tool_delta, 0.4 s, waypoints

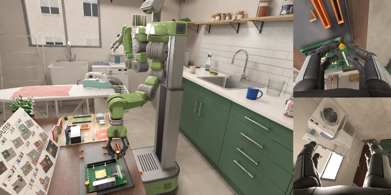R -297 126 1899, -44 62 65, -55 39 -74, 126, tips 18 -74 147, 18 74 147, -18 74 147, -18 -74 147. L -121 558 719, 3 98 -18, 100 -3 3, 22, tips 19 19 147, 18 -19 146, -18 -19 147, -18 19 146. Base. Camera 1381, 1 34 94, 100 -4 0

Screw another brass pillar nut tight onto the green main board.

R500500500t500500500i500500500m500500500r500500500 L506513499482502395499i500500500m500500500r500500500 B500500500
